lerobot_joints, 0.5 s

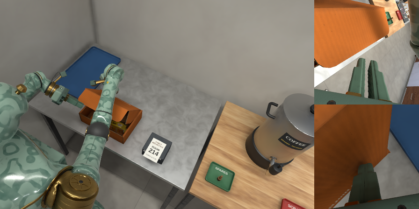R joints 57 -23 -6 50 151 114 11, 580 55 168, 7 35 -93, 43 84 34, 0. L joints 17 20 -12 124 100 -97 38, 405 68 245, 21 -85 -48, -61 -50 62, 7. Torso joints 371. Base. Camera -8 -442 1144, 55 19 -81, 46 -88 11
{"right_j1.pos": 57.4, "right_j2.pos": -22.9, "right_j3.pos": -5.9, "right_j4.pos": 49.9, "right_j5.pos": 150.6, "right_j6.pos": 114.5, "right_j7.pos": 10.7, "right_grip.pos": 0, "left_j1.pos": 16.7, "left_j2.pos": 20.1, "left_j3.pos": -12.3, "left_j4.pos": 124.5, "left_j5.pos": 99.7, "left_j6.pos": -97.3, "left_j7.pos": 37.5, "left_grip.pos": 6, "t1.pos": 371.4, "forward.pos": 0.0, "left.pos": 0.0, "turn_left.pos": 0.0}

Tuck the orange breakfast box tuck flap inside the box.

{"right_j1.pos": 57.4, "right_j2.pos": -22.9, "right_j3.pos": -5.9, "right_j4.pos": 49.6, "right_j5.pos": 150.5, "right_j6.pos": 114.2, "right_j7.pos": 10.7, "right_grip.pos": 4, "left_j1.pos": 18.9, "left_j2.pos": 15.3, "left_j3.pos": -8.3, "left_j4.pos": 111.7, "left_j5.pos": 108.5, "left_j6.pos": -93.0, "left_j7.pos": 19.8, "left_grip.pos": 4, "t1.pos": 371.3, "forward.pos": 0.2, "left.pos": 0.1, "turn_left.pos": 0.0}
